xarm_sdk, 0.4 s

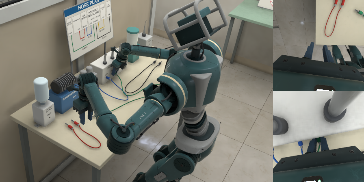R 599 -218 848, 35 0 -94, 0 -100 0, 14. L 321 399 1023, 4 -2 -100, -19 -98 1, 31. Base. Camera -397 1269 1977, 40 -72 -57, -84 -53 8
right.set_servo_cartesian([598.9, -217.5, 848.4, 179.7, -20.3, 0.2])
right.set_gripper_position(110)
left.set_servo_cartesian([320.7, 398.8, 1022.8, 179.3, -2.7, -10.8])
left.set_gripper_position(236)
base.move(0.0, 0.0, 0.0)

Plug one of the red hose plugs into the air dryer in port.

right.set_servo_cartesian([581.5, -221.0, 870.9, 179.7, -19.7, 0.4])
right.set_gripper_position(236)
left.set_servo_cartesian([363.7, 365.3, 987.4, 179.9, -7.0, -10.3])
base.move(-0.1, 0.0, 0.0)
